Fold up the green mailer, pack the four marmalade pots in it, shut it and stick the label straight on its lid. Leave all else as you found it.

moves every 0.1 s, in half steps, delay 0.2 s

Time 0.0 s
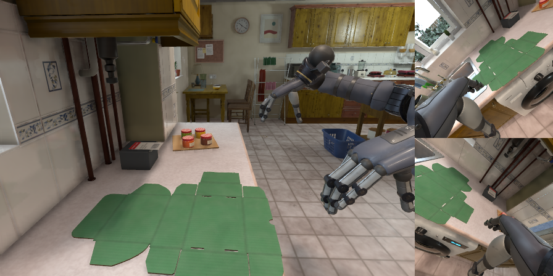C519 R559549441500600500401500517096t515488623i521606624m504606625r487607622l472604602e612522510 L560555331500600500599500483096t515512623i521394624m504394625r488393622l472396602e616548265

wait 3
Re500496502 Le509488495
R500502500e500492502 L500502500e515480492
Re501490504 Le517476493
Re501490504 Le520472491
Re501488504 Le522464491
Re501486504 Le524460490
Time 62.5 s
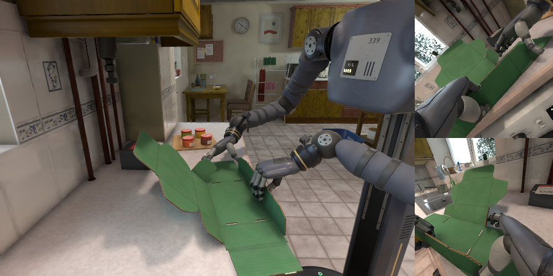C519 R512590433517567428406490468096t514465608i520621614m504622614r487620614l472617592e589554524 L534592396473596501595527487000t515460623i520446624m504450625r488453620l473449609e621564330

R482498497504500502500i501497502r500497502
R482500495504502502500
R483500491506506502500
R485500489506508504500t501501501
R485500487506508504500
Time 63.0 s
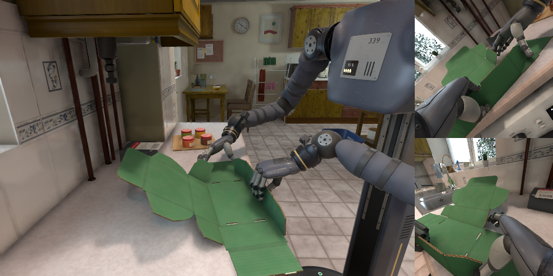C519 R509590432513570430405488470096t514472613i520619615m504622614r487618615l472613596e588555522 L534592396473596501595527487000t515460623i520446624m504450625r488453620l473449609e621564330

R487500485510510503500t502501501
R491500481512512501500t502503502i501499501m500498502r500498501l499500500
R493500480514514501500
R493502478516514501500t502503502i501499502m500498502r500498502
R495504476516512501500i501499501m500498501r500498502l499500500
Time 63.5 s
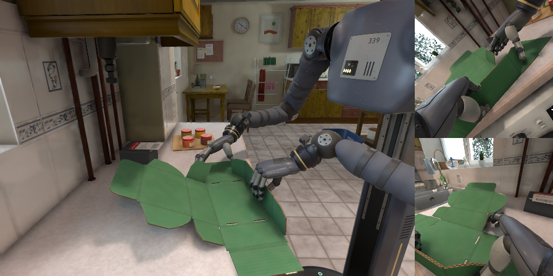C519 R507589429505576436403488478096t512474615i520618615m504621615r487617615l472612597e592561513 L534592396473596501595527487000t515459623i520445624m504450625r488453620l473449609e621564330

R498504470514510499500
R498506462512508499500l500501499
R499506456510508499500t510501501
R499508456508510498500i501499501
R499508454
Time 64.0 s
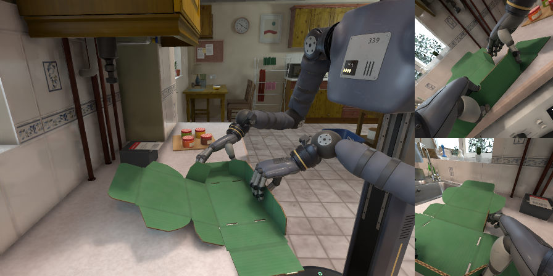C519 R507589425500584446402489484096t500477615i520617616m504619617r488615617l472610598e593566503 L534592396472596500595527487000t515459623i520445624m504450625r488453620l473449609e621564330

R500508462502506498500t514502502i501497502m500497502r500498501l499500500
R502508466500506498500t515504503i501496502
R502510466t518505505i501495503m500497502r500497501l499500500
R500510472496508500500t521505506i501495503m500497502r500498501l499500500
R497508486t512505504i501495503m500497502r500498501
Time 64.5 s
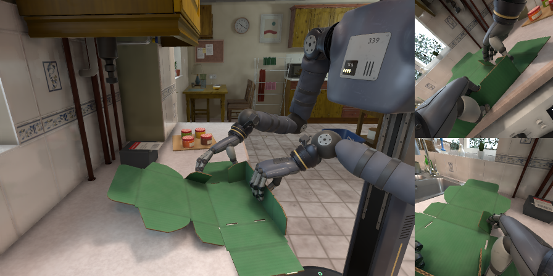C519 R508589418499587450401491486096t495482615i520615618m504616618r488613618l472608600e593569494 L534592396472596500595527487000t515459623i520445624m504450625r488453620l473449609e621564330

Rt504506502i501495502m500496502r500498502l500499500
Rt502507502i500495502m500495502r500497502l500499501
Rt502507502i500494502m500495502
R496506500500500498500t501506502i500494503m500496502
Rt501506501i500494502m500497501
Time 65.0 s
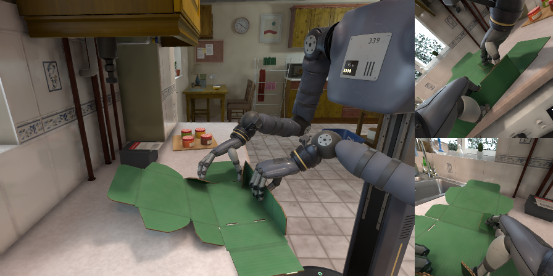C519 R508589415497586449401490489096t514492622i521608622m504611621r488610621l472605602e595570492 L534592396473596501595527487000t515459623i520445624m504450625r488453620l473449609e621564330

Rt501507501i500495502m500496502
Rt501511502i500493503m500493503
R494504500t501507503i500496502m500495503
Rt500498502i500500501m500498502
Rt500491500i500504499m500501500
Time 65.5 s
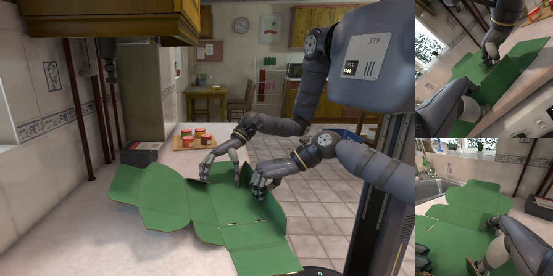C519 R508590415497586449401490489083t515505625i521599626m504605624r488609621l472606601e595570492 L534592396473596501595527487000t515459623i520445624m504450625r488453620l473449609e621564330

Rt500489498i500505498m500502499
Rt500490498i500504499
Rt501491498i500506498m500503500
Rt501493498
Rt501495498
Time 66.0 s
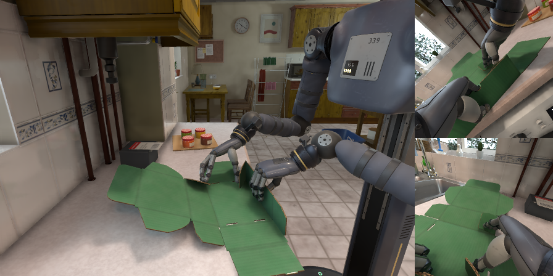C519 R508590415497586449401490489093t514495625i521601626m504604625r488609621l472606601e595570492 L534592396473596501595527487000t515459623i520445624m504450625r488453620l473449609e621564330

Rt500496499i500504499
Rt500496499
hold
Rm500502499
R493502510t500497499i500501499
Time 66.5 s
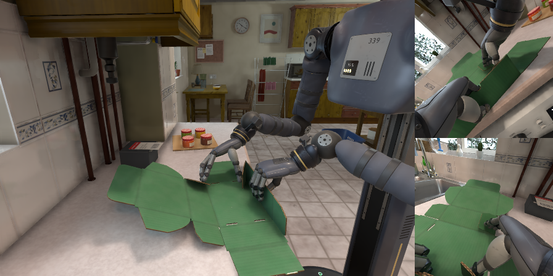C519 R508590415497586449401490489096t515490624i521606624m504606625r488609621l472606601e595570492 L534592396473596501595527487000t515459623i520445624m504450625r488453620l473449609e621564330

R486502527t500494498i500504498m500505498r500503498l500503498
R481500547500498500500t499490495i500508495m500508496r500506496l500505496
R483496557t499489495i500509495m500508496r500508495l500507495
R485492557500496500500t500507502i500493503m500492502r500491503l500492505
R485486549500492500500t501514505m500488504r500488504l500487508
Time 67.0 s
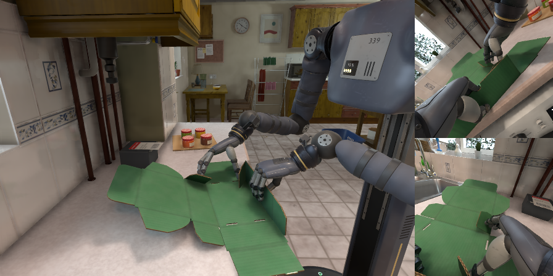C519 R506589422497586449401490488096t514483621i521611621m504612622r488613618l472609599e594567500 L534592396473596501595527487000t515459623i520445624m504450625r488453620l473449609e621564330

R486480537504486500500i500488505
R485476521508478504500t501507502i500490502m500492501r500491501l500491504
R486474507509472509500i500489501m500487501r500487500l500492503
R484472499511468511500t500503500i500488500m500487500r500487500l500493503
R484470499511468511500i500489500m500488500r500488500l500487502
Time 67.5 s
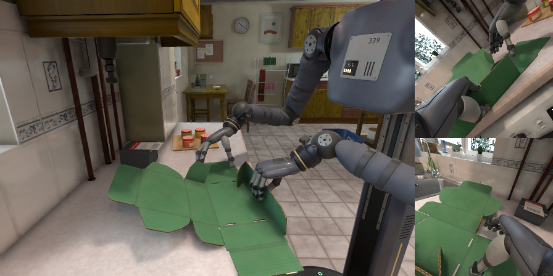C519 R504583432501588452404488475089t515495625i521598625m504600625r488599621l472595607e585561513 L534592396472596501595527487000t515459623i520445624m504450625r488453620l473449609e621564330

R486470499511470509500t500510500i500489500m500488500r500487500l500486501
R488472497511470509500t500511500i500488500m500488500r500488500
R488478497511468511500t500510500i500489500m500488500r500488500l500491499
R486484497509468509500t500510500i500488500m500489500r500490500l500497500
R486488497510468507500t500510500i500495500m500495500r500495500l500496500
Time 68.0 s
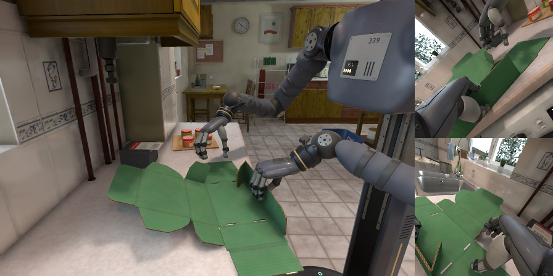C519 R502575431505593464417483446059t515506625i521579626m504579625r488578621l472577610e572552519 L534592396472596501595527487000t515459623i520445624m504450625r488453620l473449609e621564330

R486494497508468504500t500511500i500495500m500496500r500497500
R484500495506468500500t500511500m500498500
R484500495506466498500t500508499i500493499m500496499
R484500493506466498500t500502500i500499500m500499500
R485500491506466500500t500502500
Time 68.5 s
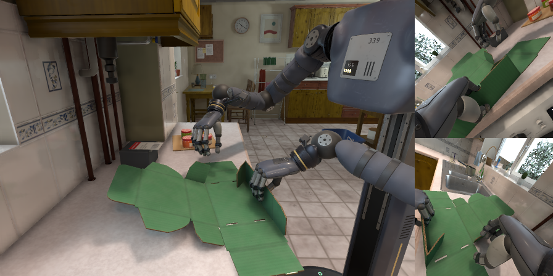C519 R500572431510596474439485422034t515521625i521570626m504570625r488570621l473572609e560546519 L534592396472596501595527487000t515459623i520445624m504450625r488453620l473449609e621564330

R485500491506466500500
R485502491506466498500
R487502489506466498500
R485500489506466498500
R485500487508466498500
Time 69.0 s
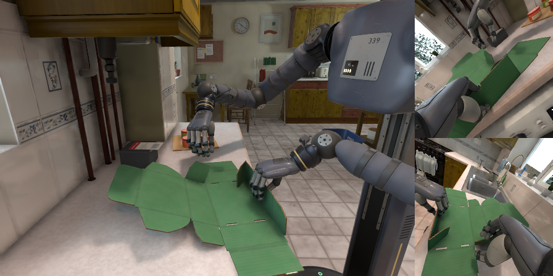C519 R497572428517597484468490406031t515524625i521569626m504569625r488570621l472572609e549543511 L534592396472596501595527487000t515459623i520445624m504450625r488453620l473449609e621564330

R485502487508466500500
R485502485506468500500
R485502485506468498500
R487502485506466498500
R487502487506470498500
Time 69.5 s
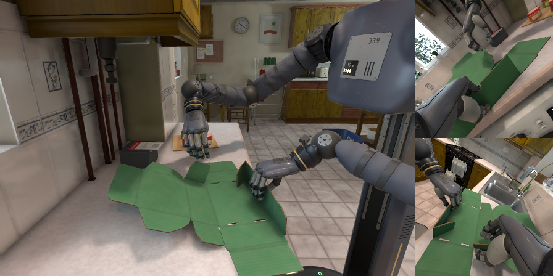C519 R495571425520598496499497400031t515524625i521569626m504569625r488570621l472572609e539539500 L534592396472596501595527487000t515459623i520445624m504450625r488453620l473449609e621564330

R490502493
hold
hold
R494504502
R492514502500500494500
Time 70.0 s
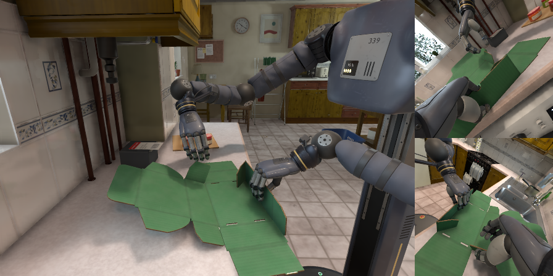C519 R494571423521598503516500401031t515524625i521569626m504569625r488570621l472572609e535536495 L534592396473596501595527487000t515459623i520445624m504450625r488453620l473449609e621564330

R486534503503498482500
R480550503503498476500
R478554499503500484500
R478550495500500492500t500506500i500494500m500495500r500495500l500495500
R480544493500500498500
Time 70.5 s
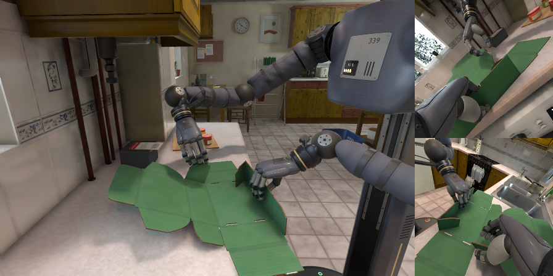C519 R492578423533594505516500401031t515524625i521569626m504569625r488570621l472572609e533536487 L534592396473596501595527487000t515459623i520445624m504450625r488453620l473449609e621564330

R484534493t500506500i500494500m500495500r500495500l500495500
R490520497t500505500i500494500m500495500r500495500l500495500
Rt500505500i500494500m500495500r500495500l500494500
R494504502t500505500i500494500m500495500r500495500l500494500
Rt500505500i500494500m500495500r500495500l500494500
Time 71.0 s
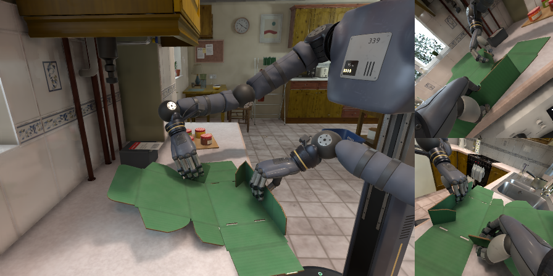C519 R490586421534594506516500401015t515532625i521561626m504562625r488563622l472565609e532536482 L534592396472596501595527487000t515459623i520445624m504450625r488453620l473449609e621564330

Rt500505500i500494500m500495500r500495500l500494500
Rt499505500i500494500m500495500r500495500l500494500
Rt499505500m500494500r500497500l500495500
Rt500505498i500496498m500499499r500499499l500494500
Rt502518493i499491496m500497497r500497499l500497499
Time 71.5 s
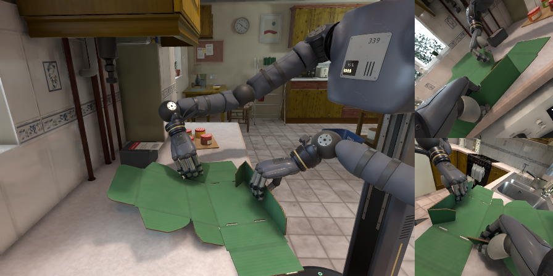C519 R489586421534594506516500401002t515537625i521553626m504555626r488557622l472556610e532536482 L534592396472596501595527487000t515459623i520445624m504450625r488453620l473449609e621564330

Rt504529485i499486493m500494495r500496498l501497499
Rt504532483i499483492m501491495l502497499
Rt504530485i499482492r501495498l502498499
Ri499481491
Ri500480491m500491496l503498499
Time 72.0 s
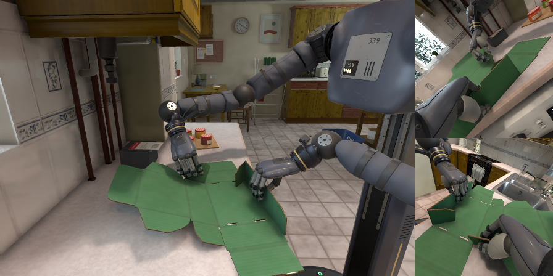C519 R490586421534594505517500401000t515541624i520552626m504555625r487556622l471552610e532536482 L534592396472596501595527487000t515459623i520445624m504450625r488453620l473449609e621564331

Rl503499500
R494502506500500502500
R500500506497500514500 L496522504500500504500
R508498506496502528500 L498522504497500512500
R514498507496502534500 L500522504497500514500e522500499
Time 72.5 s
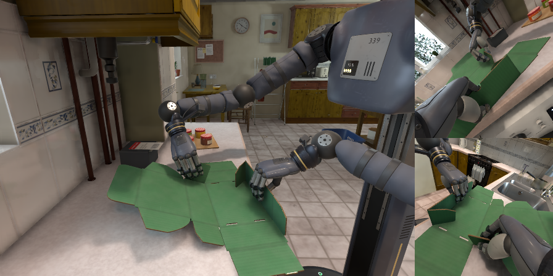C519 R490586421532595505517500402000t515541624i520552626m504554625r488556621l472553610e533537484 L534592396472596501595528487000t515459623i520445624m504450625r488453620l473449609e622564331

R516498507494502536500 L500522504497500512500e520500499
R516500507494500536500 L496522504498500508500e514502501
R516502507494500534500
R508502506495500522500
hold
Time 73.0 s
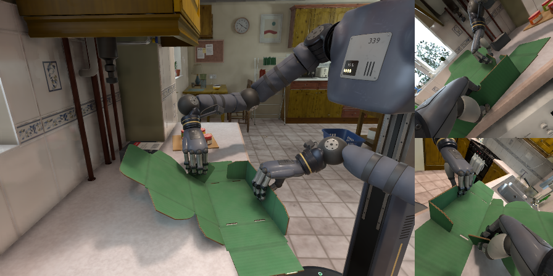C519 R494585421500600500517500401000t515540624i520552626m504554625r488556621l472553610e543543500 L535592396461592499591538486000t515459623i520445624m504450625r488453620l473449609e626565330

R494504504500502500500
hold
hold
R504504506497500514500 L492520504500500494500
R512504507496500530500 L492520504500502492500
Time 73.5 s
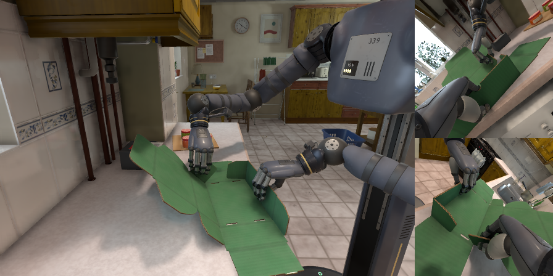C519 R494585422494600499517500401000t515541624i520552626m504554625r488555621l472553610e544544502 L535592396461592499591539486000t515459623i520445625m504450625r488453620l473449609e626565330

R518506507494502536500 L492520504500502492500
R518508505494502538500 L492520504500500492500
R516510505494500538500 L492520504502500492500
R516510505494500536500 L492520504502500492500
R516512507494500536500 L492520504500500494500
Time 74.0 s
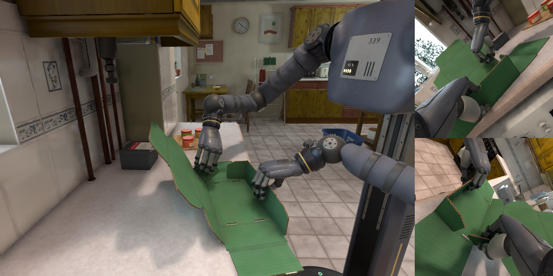C519 R498586422466594494516500401000t515541624i520552626m504554625r488555621l472553610e555547512 L534592396465594500593534486000t515459623i520445625m504450625r488453620l473449609e624564330

R516514505494500538500
R516516505494500538500
R516516505492500536500
R514518505492500536500
R512520503494500538500
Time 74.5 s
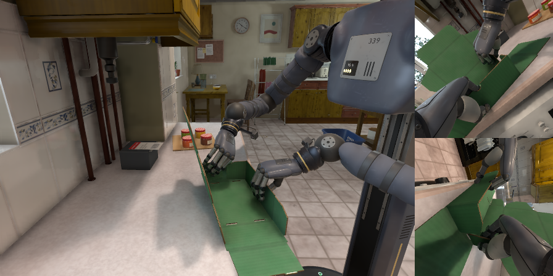C519 R502588423436576489517500401000t515541624i520552626m504554625r488555621l472553610e569551519 L534592396467595501594532486000t515459623i520445625m504450625r488453620l473449609e623564330

R510522503494500536500t504529486m500493496l502498499
R506524502494500532500
R504520504497500520500
R502520504t504530485i499482491m501492496l499500500
hold
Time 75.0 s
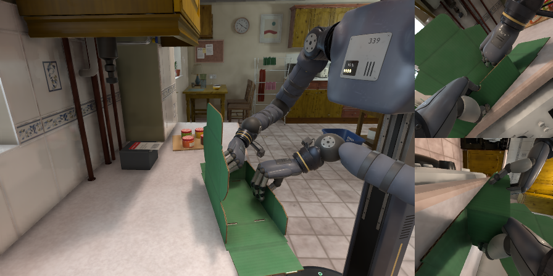C519 R504589423416553485517499401000t515540624i520552626m503554625r488554621l474551609e582556519 L534592396467595501594532486000t515459623i520445625m504450625r488453620l473449609e623564330

hold
L494510504t503479491i500511496m501506497r500501500
L494500502t501493498i500504499m500502499
L494498504t500501500i500499500m500499500r500499500l500499500
Lt500502500i499498500m500498500r500498500l500497500
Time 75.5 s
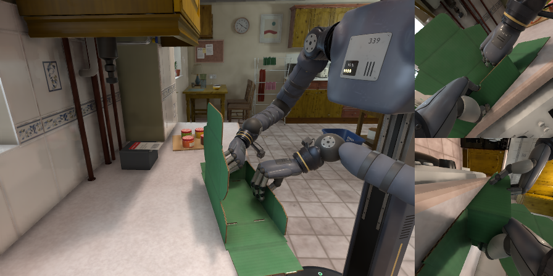C519 R504589423417554485517499401000t515541624i521552626m504554625r488554621l472551609e581556519 L534592396468595501594532486000t515459623i521445625m504450625r488452621l473449609e623564330

Lt500502500i500497500m500497500r500496500l500496500
Lt500502500i500497500m500497500r500496500l500496500
hold
Lt500501499i500501500
L496502500
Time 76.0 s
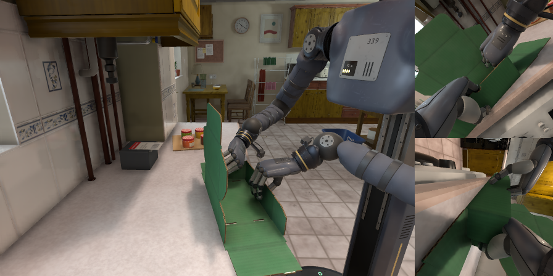C519 R504589423417554485517499401000t515541624i521552626m504554625r488554621l472551609e582556519 L534592397468595501594532486005t515463623i521441625m504446625r488448621l473445609e622564330

hold
L496500500m500498500r500498500l500498500
Lt500500501
hold
hold
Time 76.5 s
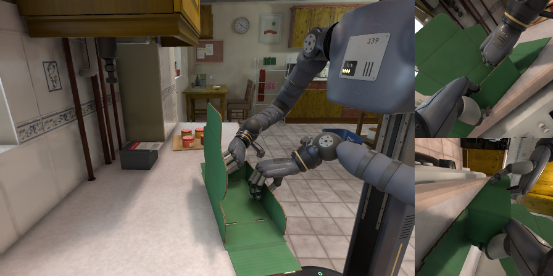C519 R504589423417554485517499401000t515541624i521552626m504554625r488554621l472551609e582556519 L533592397468595501594532486007t515465623i521443625m504444625r488446621l473443609e622564330

Lt500502501i500495501m500499500
Lt499517503i500479502m499487502r499495501l500499500
Lt499541500i501451495m499462500r499478503l498488502
Lt499559489i500440485m500444492r499446497l492464498
Lt500552483i500452482m501445484r499434485l494448486
Lt500532484i500475486r501452484l499451477
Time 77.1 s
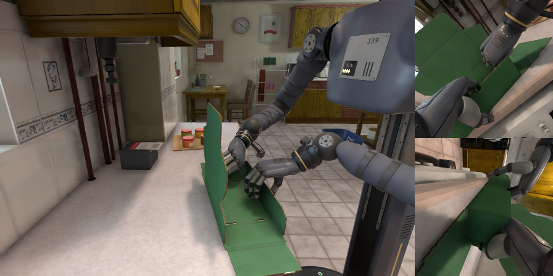C519 R504589423417554485517499401000t515541624i521552626m504554625r488554621l472551609e582556519 L533592396468595501594532486085t514502625i521397622m503408626r486421624l470428611e622564330

Lt501514489i500490492l502469478
Lt501505495i500496497m500492494r501490493l503486487
Lt501503497l502495494
L501494480502498498500l501496495
L505482446504498496500
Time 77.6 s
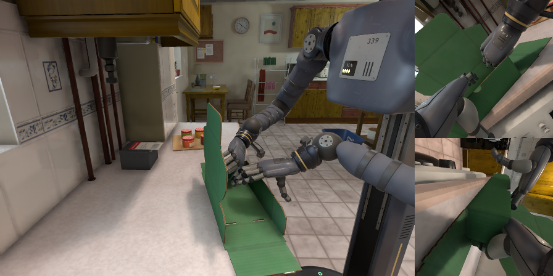C519 R504589423417554485517499401000t515541624i521552626m504554625r488554621l472551609e582556519 L533592396468595501594532486096t515535607i521370607m504371609r487370606l469378587e622564330

L504480430513496491500
L498488438523494485500
L493496451529492482500e501464446
L492500459531492480500e499464452
L492500461529492480500e501466456
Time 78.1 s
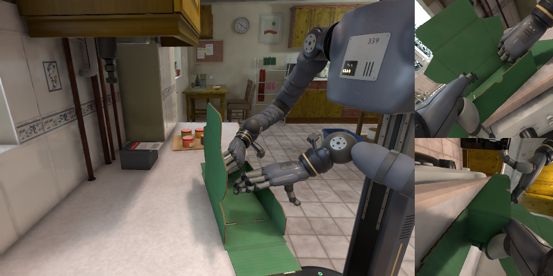C519 R504589423417554485517499401000t515541624i521553626m504554625r488554621l472551609e582556519 L534588382478596515597523495096t515537606i521370607m504370608r487369605l470376585e625556316

L492500459529492482500e501466458
L491500451531490486500
L490502441532488494500
L488502427534488500500
L487500417534488504500
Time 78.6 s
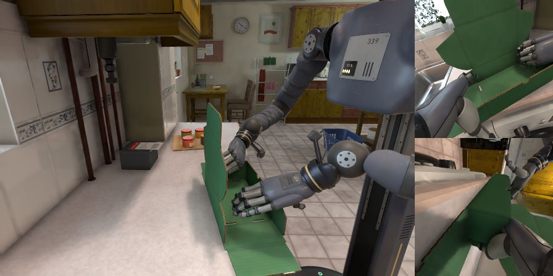C519 R504589423417554485517499401000t515541624i521552626m504554625r488554621l472551609e582556519 L532588370488590541599509509096t515537606i521370607m504370608r487369605l470376585e627546304

L485500413534486506500
L485500419534486506500
L488502437534484508500
L492508463532482508500
L496518500526482506500
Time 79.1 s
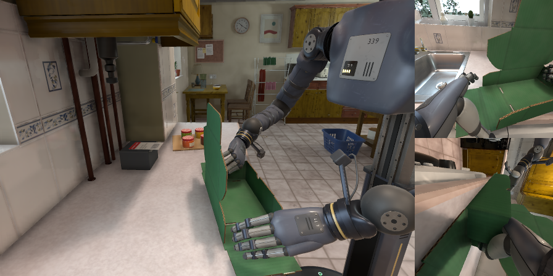C519 R504589423417554485517499401000t515541624i521553626m504554625r488554621l472551609e582556519 L529587350476572565597510524096t515537606i521370607m504370608r487369605l470376585e633531293

L494524534516484505500
L483522543508488502500
L468510530
L465502522500504500500
L477500521500516500500
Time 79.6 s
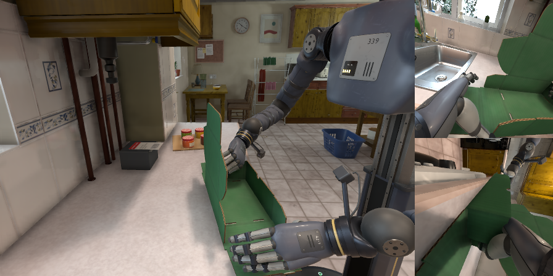C519 R504589423417554485517499401000t515541624i521553626m504554625r488554621l472551609e582556519 L525591355466561571592509537096t515537606i521370607m504370608r487369605l470376585e636544303

L489500519500520500500
L493500516500518500500
L495502514500516500500
L496502504500510500500
hold
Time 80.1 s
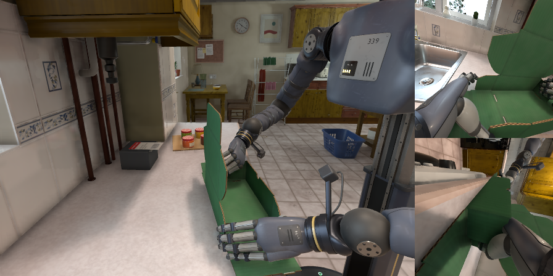C519 R504589423417554485517499401000t515541624i521553626m504554625r488554621l472551609e582556519 L522591360477561576597509522096t515537606i521370607m504370608r487369605l470376585e620533294

Lt500499500
hold
hold
hold
hold
L498502504
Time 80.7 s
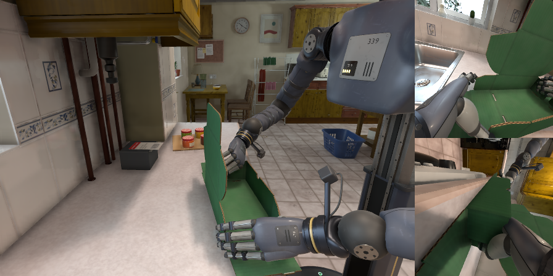C519 R504589423417554485517499401000t515541624i521553626m504554625r488554621l472551609e582556519 L522591360478561576597509521096t515536606i521370607m504370608r487369605l470376585e618530293

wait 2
L498500502
hold
Li500501501m500508507r500508507l502507508
L498500500498498496500m500512510r500513510l502511511
L498498498m500512510r500513510l502511511
L498500498498498496500m500513508r500513509l501511509
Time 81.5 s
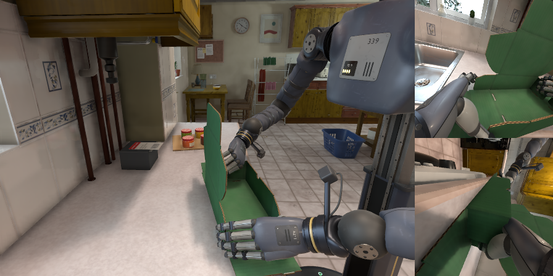C519 R504589423417554485517499401000t515541624i521553626m504553625r488554621l472551609e582556519 L522591360478561576597509521096t515536606i521370607m504373612r487373608l471379589e619531293

L496498496498496496500t501497503i500503502m500500499r500501501l500501501
L498500498498496494500t501488509i500508505m500500498r500497498l500496496
L498500498498496494500t501479513i500512507m500501498l500494495
L498498498498498496500t501478512i500513506m500507502
L498498502496498496500t500482508i500511505m500510503r500501500
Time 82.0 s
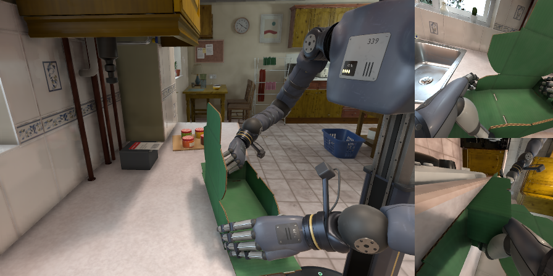C519 R504589423417554485517499401000t515541624i521553626m504553625r488554621l472551609e582556519 L522591359479563574597505524096t515530611i521376611m504382617r487382615l472386595e623535296

L498500508492500496500t500488505i500509504m500511504r500504502l500503503
L497500512488500495500t500491503i500508504m500510504r500505503l500505504
L495500514488500495500t501491503i500507504m500509504r500506504l500506505
L495500518488500495500t502488502i500508504m500509503r500506504l500506504
L495500518488502495500t502488502i500510505m500510504r500507504l500506504
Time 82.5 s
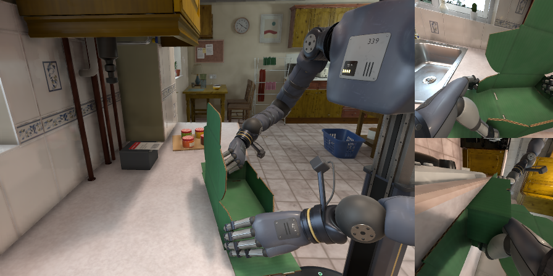C519 R504589423417554486517499401000t515541624i521553626m504553625r488554621l472551609e582556519 L522590360481569570597503524096t514508623i520392619m504394622r487385617l472388597e625540299

L495500520488502495500t501484501i500514505m501511503r500510503l500508505
L493500522486502495500t501482502i500518506m501515500r500512502l500509505
L494500526486502495500t501480502i500517505m500509499r500512501l500509505
L492500526486500495500t502478498i501517500m500513498r500515500l501512506
L492500528486500495500t501490499i501509499m500506500r500514500l501512504
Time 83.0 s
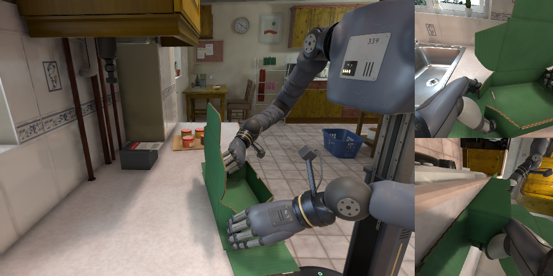C519 R504589423417554486517499401000t515541624i521553626m504553625r488554621l472551609e582556519 L521590364484578561597501523064t514489626i520409627m504412625r487399622l472400604e623544303

L492500534486502497500t501499499i500503498r500507500l500506503
L494500538488502497500t501495497i500507498
L494500540488502495500t501499498i500504499m500499500l500499500
L494500540490502497500t501504499i501500499m500497500
L492500538494502500500t501511501i501495500m500496500
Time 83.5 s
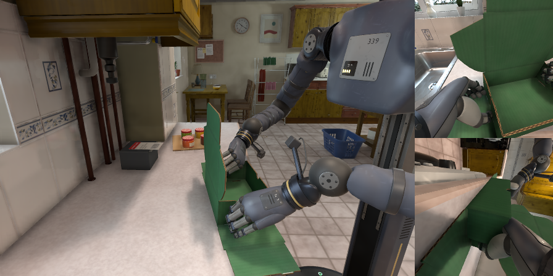C519 R504589423417554486517499401000t515541624i521553626m504553625r488554621l472551609e582556519 L520590371487585551597501523038t514473624i520422625m504420625r487413622l472410609e617550309

L494500534t501512501i501494500
L494500530t501510501i501495500m500497500
L495502524t501508500
Li500497500
Lt501505500
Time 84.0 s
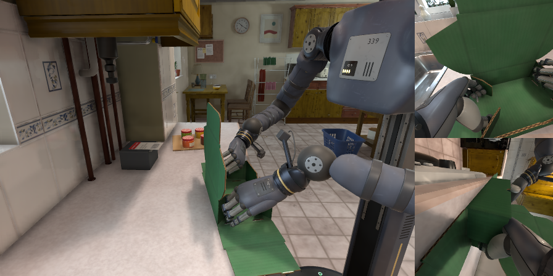C519 R504589423417554485517499401000t515541624i521553626m504553625r488554621l472551609e582556519 L519590379488587548598501522054t514485624i521417625m504415625r487413622l473411609e614554315

Li500498500m500499500
Li500498500
Lt501503500
Li500498500
hold
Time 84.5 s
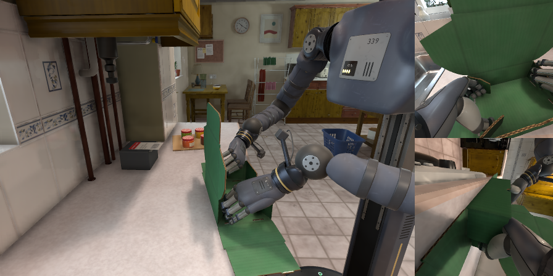C519 R504589423417554485517499401000t515541624i521553626m504553625r488554621l472551609e582556519 L519590380488587548598501522059t514489624i521416625m504414625r487413622l473411609e614554315

Lt500503500
hold
L501498482502500502500
L503494446508500508500
L509490418513500513500
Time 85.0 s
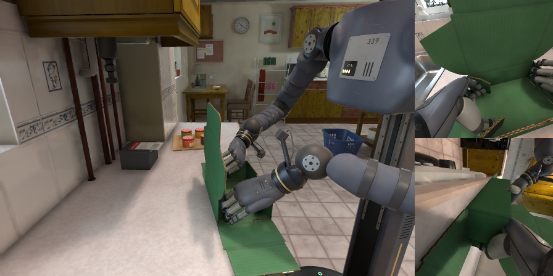C519 R504589423417554485517499401000t515541624i521553626m504553625r488554621l472551609e582556519 L519590380488587548598501522061t515491624i521415625m504414625r487413622l473411609e615554314

L518488409513500513500
L525486413511500509500t501501500i500499500
L535484420508500504500
L543486424508500504500e547416445
L547494427507498510500e549416453
